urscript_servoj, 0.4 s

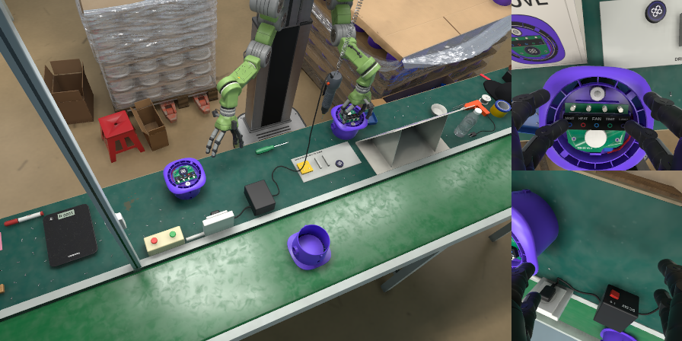R joints 45 -36 79 66 158 100 -4, 423 -493 135, 40 -21 -89, -25 91 -32, 126, tips 18 -74 147, 18 74 147, -18 74 147, -18 -74 147. L joints -13 -38 85 64 44 -128 143, 449 115 131, 14 -1 -99, -10 -100 0, 99, tips 18 57 146, 18 -58 146, -18 -40 147, -18 40 147. Torso joints 683. Base. Camera 1281 -817 1400, -47 27 -84, 38 92 8
servoj([0.7913, -0.6332, 1.3856, 1.1455, 2.7511, 1.7417, -0.0657]) # right
rq_move(0) # right
set_thumb([0.018, -0.074, 0.147]) # right
set_index([0.018, 0.074, 0.147]) # right
set_middle([-0.018, 0.074, 0.147]) # right
set_ring([-0.018, -0.074, 0.147]) # right
servoj([-0.2349, -0.6719, 1.4780, 1.1204, 0.7731, -2.2287, 2.4978]) # left
rq_move(55) # left
set_thumb([0.018, 0.057, 0.146]) # left
set_index([0.018, -0.058, 0.146]) # left
set_middle([-0.018, -0.040, 0.147]) # left
set_ring([-0.018, 0.040, 0.147]) # left
set_torso([0.683])
set_base([0.000, 0.000, 0.0000])

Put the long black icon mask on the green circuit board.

servoj([-0.2327, -0.6468, 1.4808, 1.0784, 0.7883, -2.2495, 2.4993]) # left
set_thumb([0.018, 0.057, 0.147]) # left
set_index([0.018, -0.057, 0.146]) # left
set_middle([-0.018, -0.020, 0.144]) # left
set_ring([-0.018, 0.020, 0.144]) # left
